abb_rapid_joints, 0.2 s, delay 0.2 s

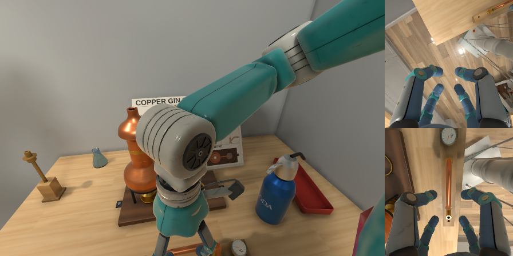R joints 53 40 -86 122 53 -81 -10, 273 -143 157, 0 -1 -100, -26 96 -1, 57, tips 0 -35 123, 36 0 123, 0 36 123, -36 0 123. L joints 80 60 -49 112 -78 108 -29, 403 226 501, 1 0 -100, -17 -99 -1, 32, tips 0 23 123, 22 0 123, 0 -23 123, -23 0 123. Torso joints 613. Base. Head -40 30. Camera 145 -58 472, 66 -56 -50, -64 -77 0
T_ROB_R: MoveAbsJ [52.5,40.1,-86.2,121.7,53.1,-81.3,-10.2], vmax, fine, tool0;
T_ROB_R: g_MoveTo 57.5;
T_ROB_R: Set_thumb [0.0,-35.3,123.0];
T_ROB_R: Set_index [35.7,0.0,122.7];
T_ROB_R: Set_middle [0.0,35.6,122.9];
T_ROB_R: Set_ring [-35.7,0.0,123.3];
T_ROB_L: MoveAbsJ [79.7,60.0,-49.3,111.7,-78.4,107.9,-29.1], vmax, fine, tool0;
T_ROB_L: g_MoveTo 32.0;
T_ROB_L: Set_thumb [0.0,22.9,123.2];
T_ROB_L: Set_index [22.5,0.0,123.2];
T_ROB_L: Set_middle [0.0,-22.5,123.2];
T_ROB_L: Set_ring [-22.7,0.0,122.9];
Set_torso [612.9];
Set_base [0.0,0.0,0.0];
Set_head [-40.1,30.1];

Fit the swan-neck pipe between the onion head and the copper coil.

T_ROB_R: MoveAbsJ [52.0,39.6,-87.2,120.4,52.0,-80.1,-10.4], vmax, fine, tool0;
T_ROB_R: g_MoveTo 57.6;
T_ROB_R: Set_thumb [0.0,-35.4,123.0];
T_ROB_R: Set_index [35.8,0.0,122.7];
T_ROB_R: Set_middle [0.0,36.3,122.8];
T_ROB_R: Set_ring [-35.7,0.0,122.6];
T_ROB_L: MoveAbsJ [79.6,60.0,-49.3,111.7,-78.4,107.9,-29.0], vmax, fine, tool0;
T_ROB_L: g_MoveTo 32.2;
T_ROB_L: Set_thumb [0.0,23.0,123.2];
T_ROB_L: Set_index [22.6,0.0,123.2];
T_ROB_L: Set_middle [0.0,-22.7,123.2];
T_ROB_L: Set_ring [-22.8,0.0,122.9];
